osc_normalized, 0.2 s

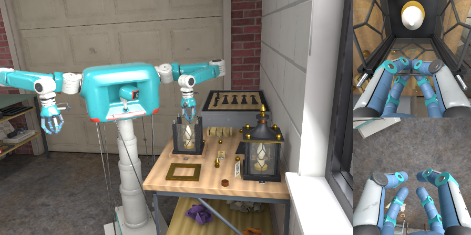R 317 -377 226, 0 0 -100, 40 -92 0, 22, tips 0 -18 123, 18 0 124, 0 18 124, -17 0 123. L 307 313 167, 0 3 -100, 22 -98 -3, 2, tips 0 7 122, 7 0 123, 0 -9 122, -9 0 122. Base. Camera 1685 -244 645, -90 32 -30, 35 94 -6

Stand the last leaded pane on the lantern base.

[0.000, 0.000, 0.000, 0.000, 0.000, 0.000, 0.65, 0.000, 0.000, 0.000, 0.000, 0.000, 0.000, 0.000, 0.000, 0.000, 0.000, 0.000, 0.000, -0.004, 0.003, -0.010, 0.000, 0.000, 0.000, 1.00, 0.000, 0.000, 0.000, 0.000, 0.000, 0.000, 0.000, 0.000, 0.006, 0.000, 0.000, 0.006, 0.000, 0.000, 0.000]
